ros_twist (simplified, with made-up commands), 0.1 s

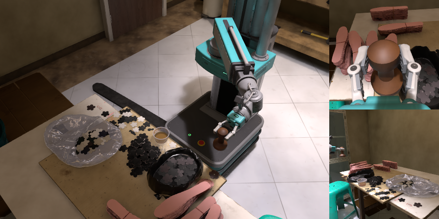R 588 382 258, 99 1 -15, 0 -100 -1, 36. Camera 1201 710 1026, -51 -51 -70, -70 71 0

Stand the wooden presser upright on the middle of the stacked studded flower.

twist: {linear: {x: 0.000, y: 0.000, z: -0.102}, angular: {x: 0.00, y: 0.00, z: 0.00}}
gripper: {position: 0.028}
